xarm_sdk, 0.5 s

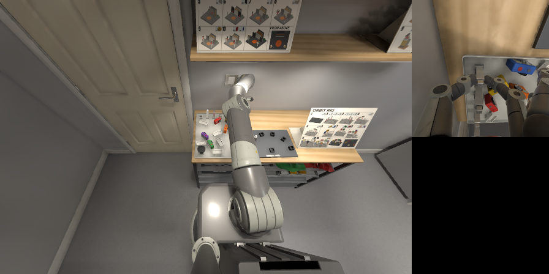R 787 -83 71, -6 13 -99, -100 0 6, 13, tips 0 -20 175, 30 120 161, 0 16 177, -30 120 160. Base. Camera 11 156 896, 55 -1 -84, -1 -100 0
arm.set_servo_cartesian([786.9, -83.4, 70.8, 176.7, 7.2, -90.6])
arm.set_gripper_position(71)
arm.move_thumb(0.0, -19.9, 175.0)
arm.move_index(30.3, 120.4, 160.6)
arm.move_middle(0.0, 16.2, 176.9)
arm.move_ring(-30.3, 120.5, 160.5)
base.move(0.0, 0.0, 0.0)

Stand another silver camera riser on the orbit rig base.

arm.set_servo_cartesian([787.2, -83.4, 92.0, 176.7, 7.2, -90.6])
arm.set_gripper_position(0)
arm.move_thumb(0.0, -1.7, 167.9)
arm.move_index(30.3, 105.7, 170.7)
arm.move_middle(0.0, -10.4, 164.9)
arm.move_ring(-30.3, 105.6, 170.8)
